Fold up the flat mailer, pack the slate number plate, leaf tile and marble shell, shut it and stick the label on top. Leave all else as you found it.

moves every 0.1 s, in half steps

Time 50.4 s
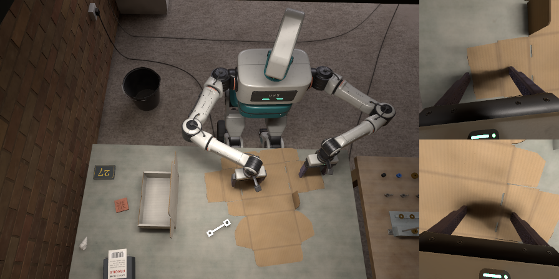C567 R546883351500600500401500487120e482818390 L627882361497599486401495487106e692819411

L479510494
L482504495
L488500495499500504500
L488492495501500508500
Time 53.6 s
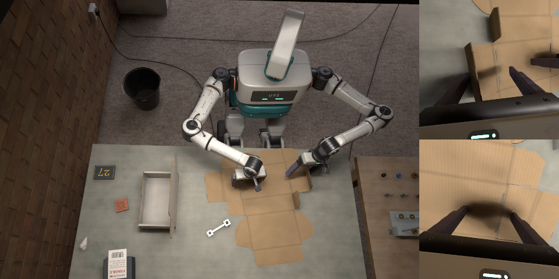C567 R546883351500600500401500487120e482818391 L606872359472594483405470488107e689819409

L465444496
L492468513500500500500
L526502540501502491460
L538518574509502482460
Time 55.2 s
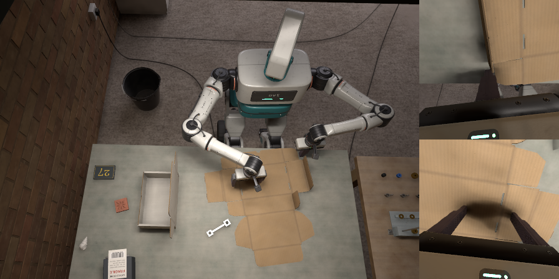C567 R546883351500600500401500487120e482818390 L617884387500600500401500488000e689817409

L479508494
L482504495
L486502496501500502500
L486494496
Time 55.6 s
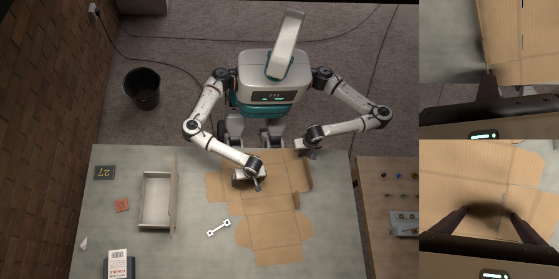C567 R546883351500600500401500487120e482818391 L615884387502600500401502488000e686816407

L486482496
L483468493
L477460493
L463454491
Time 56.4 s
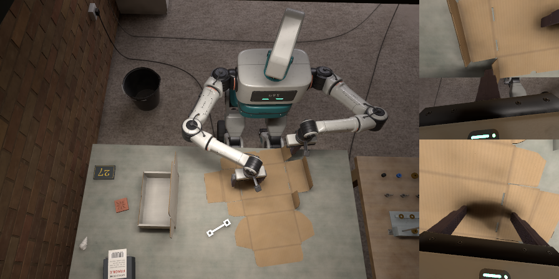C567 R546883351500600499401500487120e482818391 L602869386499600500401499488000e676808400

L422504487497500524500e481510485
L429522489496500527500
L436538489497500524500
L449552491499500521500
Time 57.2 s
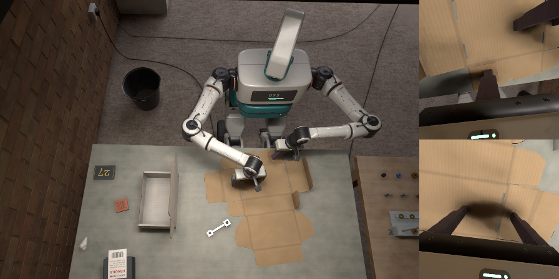C567 R546883351500600499401500487120e482818391 L581881383473596496405472488000e674820397

R503522501 L513440500503500495500
R500510500 L512414498e498450507
R499494498502502499460 L505416496502496499500e499452509
R489480487500502500460 L510430484507476502500
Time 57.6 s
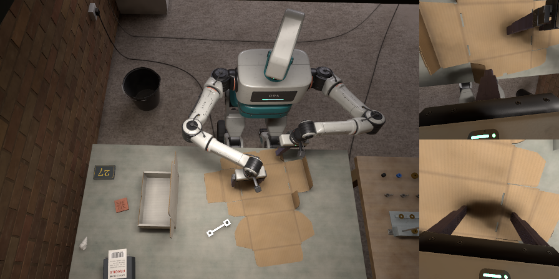C567 R546882350500600500401500487119e482817390 L583864382474597497405474484000e674811398

R477468474499500498460 L512444473516454503540
R464476461499500498460 L506462460518442505540
R457492451500500500460 L494480454519440507540
R454498448501500502460 L483496453519440507540
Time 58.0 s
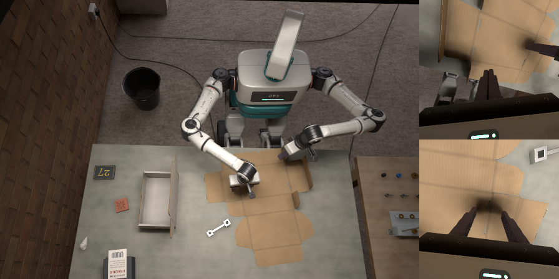C567 R539878343501600500401501487068e481816391 L584857375472596499419475448001e673808399

R454498450500500500460 L473508450516438505540
R454498450498500501460 L469520449514438506540e472498486
R454498450498502501472 L468530447515440508540e475502487
R456498449 L473542448515440508540
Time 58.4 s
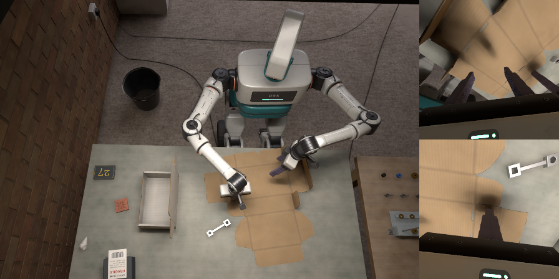C567 R528877330501600500401501488000e483817390 L577862362468595497458482411091e667807396

R456498449 L478554452518440509539
R457500453 L483564459520442508500
R462504460 L489570466520444508500
R474514473 L493562479517452507500
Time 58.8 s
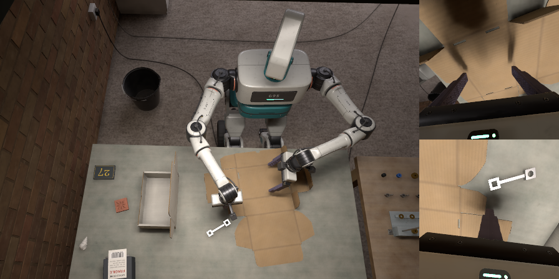C567 R519878321501600500401501488000e487817389 L574876354464593496500496400120e664814393

R489522487 L499546490512464505500
R499516496 L501524496507480502500
hold
hold
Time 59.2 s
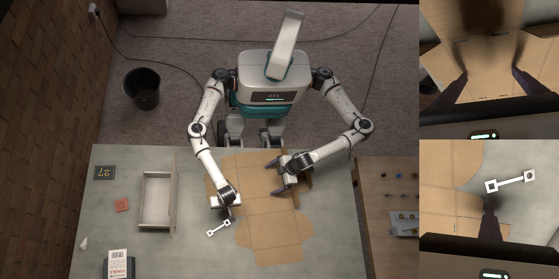C567 R518880320500600500401500488000e488819388 L574880353463593496513501401120e664817392

L500500500498500501500
hold
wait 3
L501498502
hold
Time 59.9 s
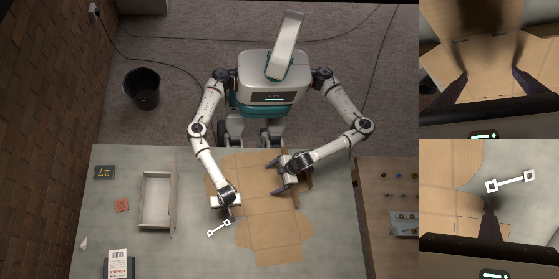C567 R518880320500600500401500488000e487819388 L574880353463593495513500401120e665816393

L499498503
hold
hold
hold
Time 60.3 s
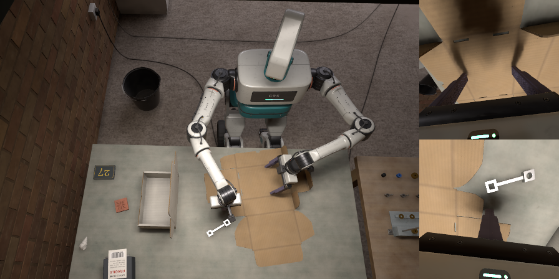C567 R518880320500600500401500488000e487819388 L574880354463593495513500401120e665816393

R501516497500498500500 L498522501
R504528494 L498542501
R514524498 L498532501
R521510500 L500528500
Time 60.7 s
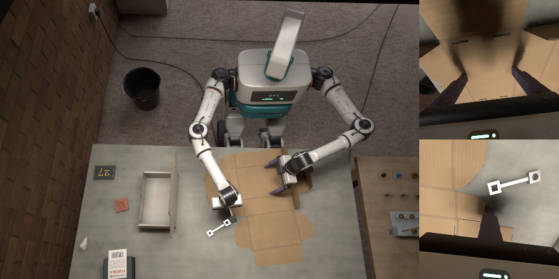C567 R520884320500600500401500487000e489820388 L573882354462592495513500401120e665818393

R516502499
R512500498
R512492498
R513480500
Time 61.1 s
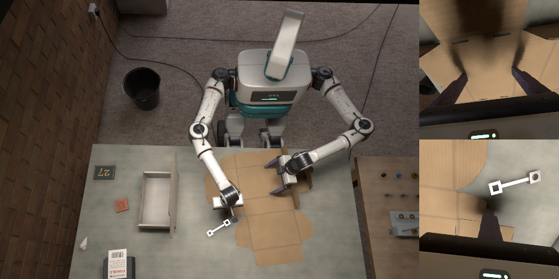C567 R520883320499600500401499488000e489820387 L573882354462593495513500401120e665818392

R517468501501498497500
R523460501
R536454501
R549454503
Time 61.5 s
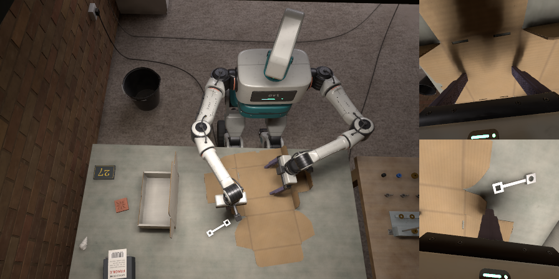C567 R524873320499600500401499488000e492816387 L574882354463593495513500401120e665818392

R567460506500498494500
R581472510501498491500
R585494508503498484500
R576506507503500478500
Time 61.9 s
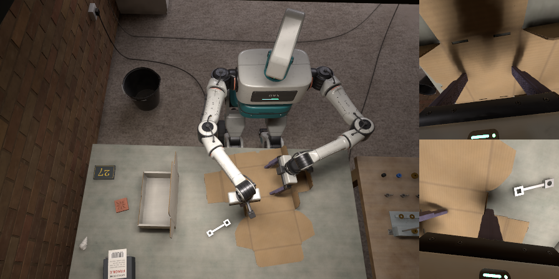C567 R540868322507600501401507487000e499813386 L574882354462592495513500401120e665818393

R570524507505502475500e501518497
R565538506505500475500e497526497
R550552505503500476500e486536496
R535558504502500480500e481540500
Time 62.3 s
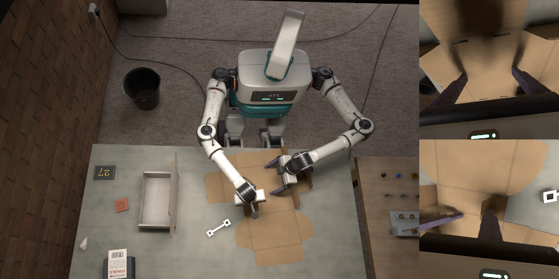C567 R553877324524597503404524487000e498819385 L574882354462592495513500401120e665818392

R519554500503500489500e490530501
R508536498501500496500e497516499
R494482496500500500500e502488499
R484438497499500504500e503468501
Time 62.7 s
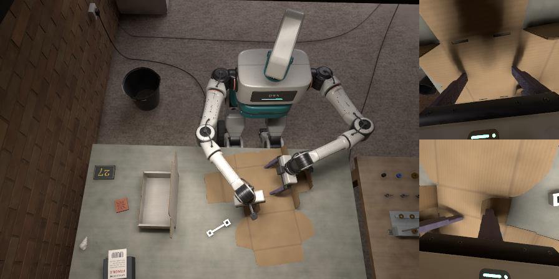C567 R554880324527596504405527487000e497822385 L574882354462593495513500401120e665818393

R476410504499500509500e500450506
R468416519498500513500
R448448548499500515500
R425482574499500517540
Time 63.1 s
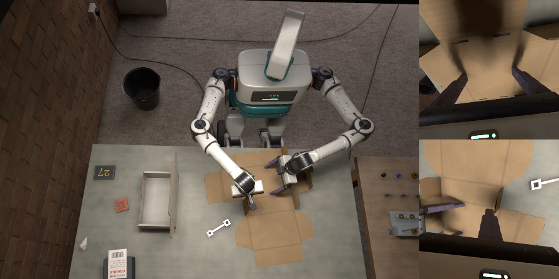C567 R545863331517599501402517487000e492812388 L574882354462592495513500401120e665818392

R402510576495500516540
R390526563491500511540
R380542545488502508540
R377552529485502507540
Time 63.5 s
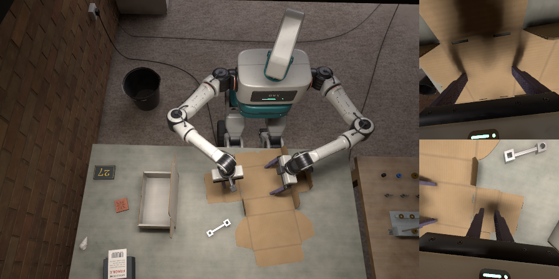C567 R520869344509599492401508487038e467814401 L574882354462592495513500401120e665818393

R402560515489500504540
R435564506494500502540
R466548500499500503539
R487520498
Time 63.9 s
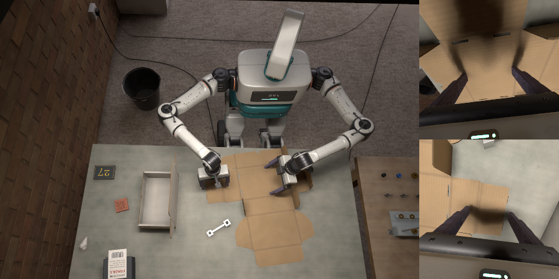C567 R508879346507599487401505487106e455821411 L574882354462593495513500401120e665818393

R497504499500500500500
hold
R501504497
R503516497
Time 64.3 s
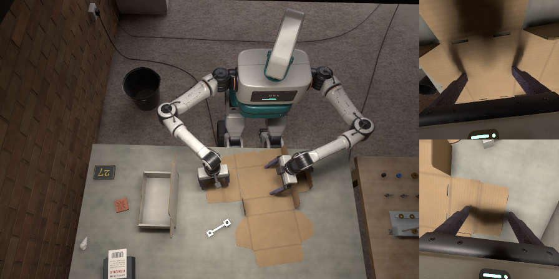C567 R508879346507599487401506487106e455821411 L574882354462593495513500401120e665818392

R507530496
R513526496
R521512500
R519506500
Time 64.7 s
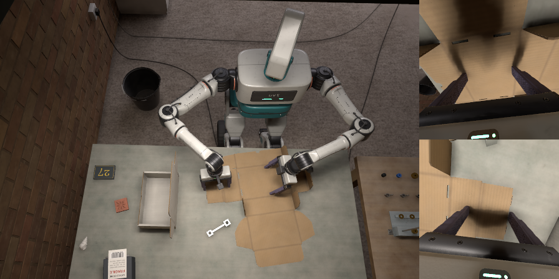C567 R511883345506599487401504487107e456822410 L574882354462593495513500401120e665818392

R513502500
R510494499
R510484499501500491500e499490503
R512468498502500487500
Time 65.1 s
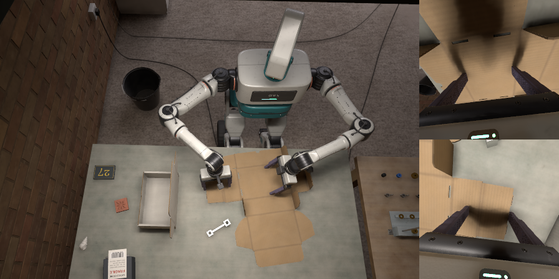C567 R511881345507599487401505487107e456821409 L574882354463593495513500401120e665818392

R515456500502498480500
R523446501502498474500
R534436502504500467500
R549438503505500463500
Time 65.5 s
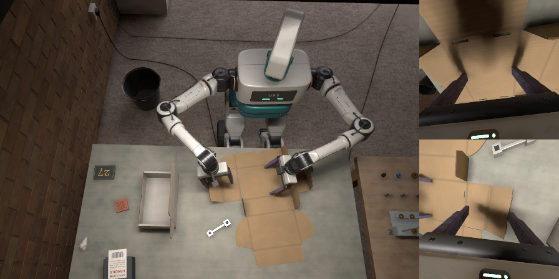C567 R514868346525596489404524488107e454819412 L574882354463593495513500401120e665818392

R565450506506498460500
R576476507505498465500
R580504508505498471500
R578532506504498480500
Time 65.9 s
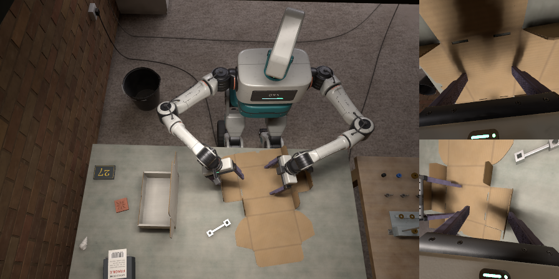C567 R526859348541591491409540488105e455819411 L574882354462592495513500401120e665818392

R567556506e507518489
R549576501503500495500 L498528501501500497500
R540550502497500499500
R524552503
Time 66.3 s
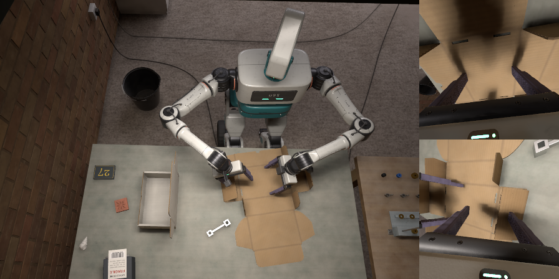C567 R538870349543590492410542488106e457822408 L574882354462593495513500401120e665818392

R504554501
R475518493500500500500
R444476491501500504500
R435478487500500506500
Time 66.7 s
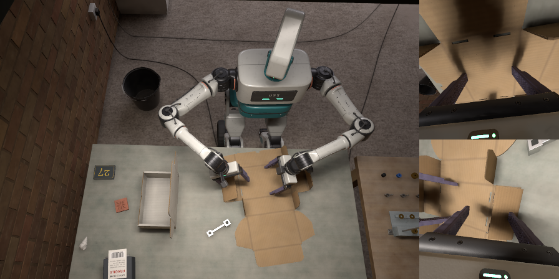C567 R532872348542590491409541488106e456823409 L574882354463593495513500401120e665818392

R444508489500500506500
R467536494501500508500
R489546497499500511500
R510534499499500509500
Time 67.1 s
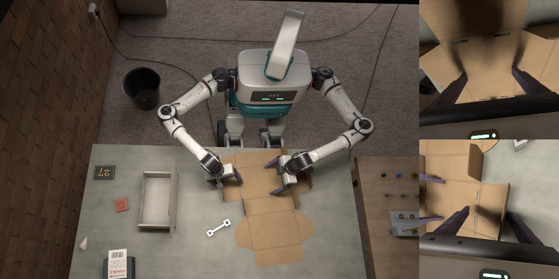C567 R526878348537593491407535487106e454825411 L574882354463593495513500401120e665818392

R519516500500500506500e511490488
R521506500e508494491
R521494501e503496497
R512478498
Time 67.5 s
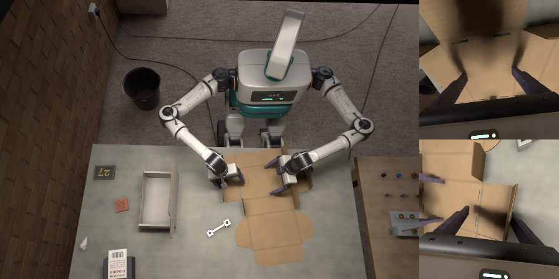C567 R528878348532594491406531488107e456823409 L574882354463593495513500401120e665818392

R515460500
R525448500
R535442504499500496500
R509464514498500501500
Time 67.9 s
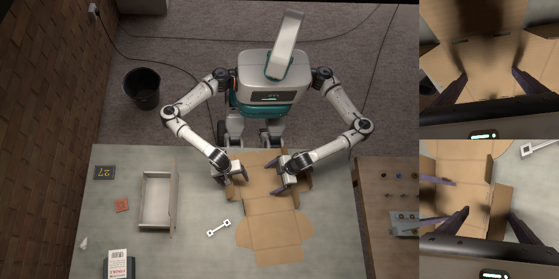C567 R532867349532594490406530487106e458819407 L574882354463593495513500401120e665818392

R469496529499498509460
R444516556506498517460
R447522582510498524460
R452532593514498529460
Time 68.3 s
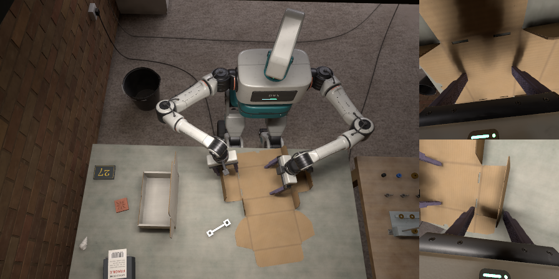C567 R522870363517598494402516487068e453818413 L574882354463593495513500401120e665818392

R452542591516498531460e487492519
R452548560512498525460e490500514
R454548519504500518461
R468534500501500510500
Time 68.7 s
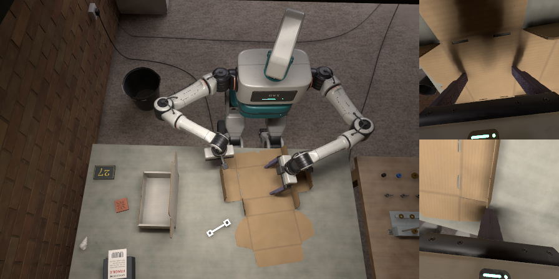C567 R512880373501600499401501487000e451819417 L574882354463593495513500401120e665818392

R488514495
R497504497
hold
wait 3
R500504494
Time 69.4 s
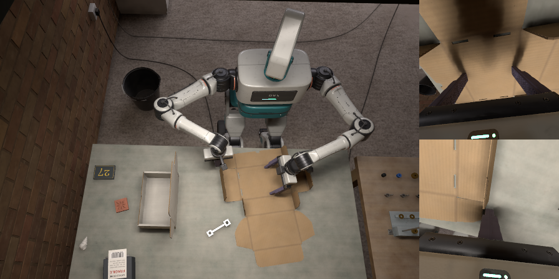C567 R511880373500600500401500487000e450819417 L574882354463593495513500401120e665818392

hold
hold
hold
R503516501
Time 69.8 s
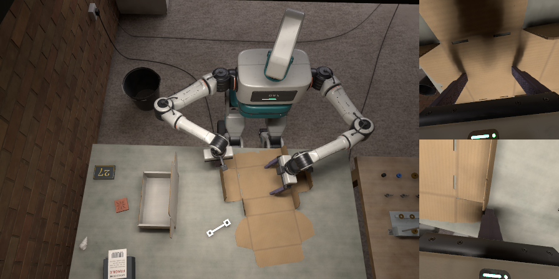C567 R511881373500600500401500487000e450819417 L574882354463593495513500401120e665818392

R505528503
R511522503502500499500
R520508502
R519504500
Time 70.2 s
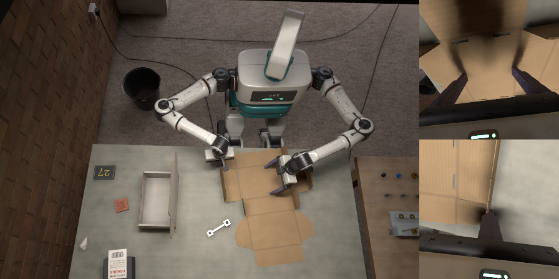C567 R512884373500600500401500487000e451820416 L574882354463593495513500401120e665818392

R512500498
R510492499
R513482500
R516470499
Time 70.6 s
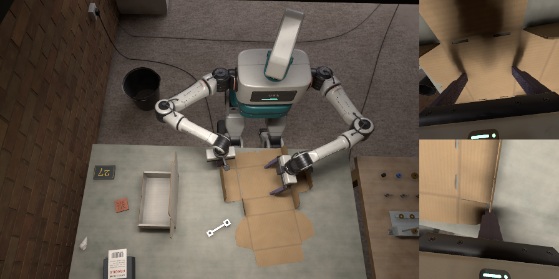C567 R513882374499600500401499487000e452820415 L574882354463593495513500401120e665818392

R523462501
R534454502
R547452504
R565460506500498494500e529474472
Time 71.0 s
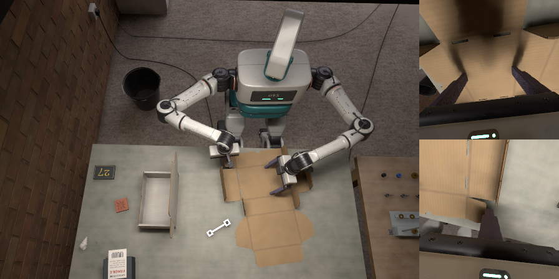C567 R518872374498600500401498487000e455815411 L574882354463593495513500401120e665818392

R580474508501498489500e531476471
R582494507503500482500
R576504507503500478500
R570522507505500475500
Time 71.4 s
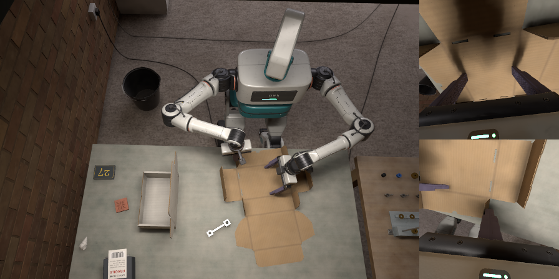C567 R535869376509600501401509487000e461813406 L574882354463593495513500401120e665818392

R565538506504500473500
R550552505503500476500
R535558504502500480500
R520552502503500489500
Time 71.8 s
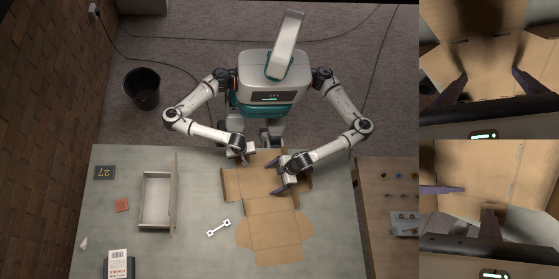C567 R546878378525597504404526487000e460821405 L574882354463593495513500401120e665818392

R508534499501500496500
R495482497500500500500
R485446500501500502500e498468507
R483446526
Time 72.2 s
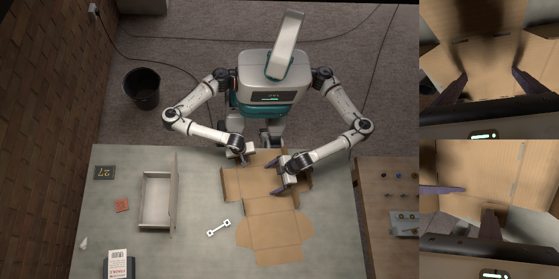C567 R546876378526596504405527487000e460819406 L574882354463593495513500401120e665818392

R485474557501500502500
R471496572500500506500
R453504570499500511500
R441514538499500515500
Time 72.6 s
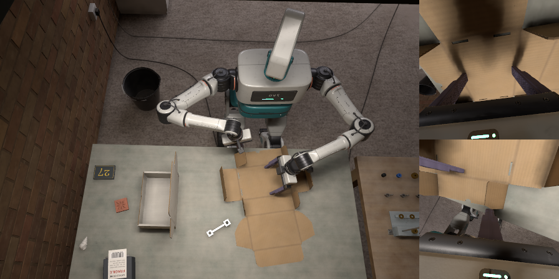C567 R539873393522597502403522487000e453818413 L574882354463593495513500401120e665818392

R440520503499500517500
R462516491502498512500
hold
R499502496
